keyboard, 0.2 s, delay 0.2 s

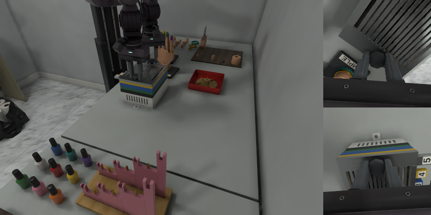R -103 352 661, 0 100 0, -93 0 36, 26. L -46 351 812, 0 100 0, -97 0 -24, 26. Base. Camera 495, 0 61 79, 100 0 0

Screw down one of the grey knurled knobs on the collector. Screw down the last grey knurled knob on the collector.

R> e24 x26 L> e24 x26
